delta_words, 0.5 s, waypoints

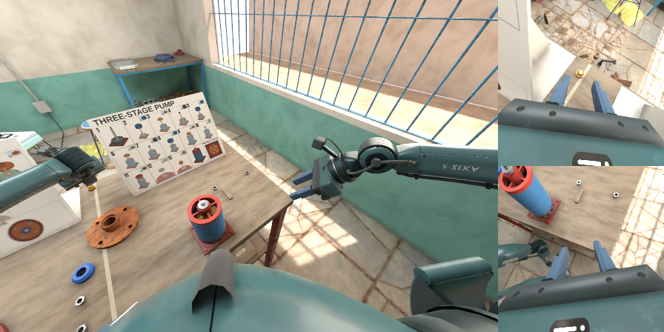R 138 380 309, -60 77 21, 31 -1 95, 46. L -588 440 398, -62 71 34, 49 1 87, 42. Base. Camera 529, 0 68 73, 100 0 0

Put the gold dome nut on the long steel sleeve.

R right 0 L left 32 down 29 away 22 tipaway 1 B500500500
